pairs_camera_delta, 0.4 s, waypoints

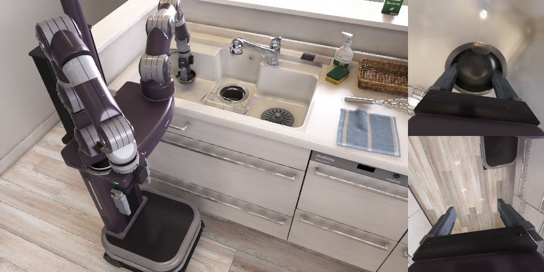R -182 153 890, 4 71 70, 38 -66 65, 94. L -96 -330 1820, 4 70 71, 16 -71 69, 78. Base. Camera 1781, -4 -71 -71

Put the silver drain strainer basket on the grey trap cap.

R: position x=+1 y=+0 z=+0 rotation rx=+0.1 ry=+0.0 rz=+0.0 | L: position x=+86 y=+10 z=-45 rotation rx=-0.3 ry=+3.6 rz=+3.7 grip=+4 | base forward=+0 left=+0 turn_left=+0.0
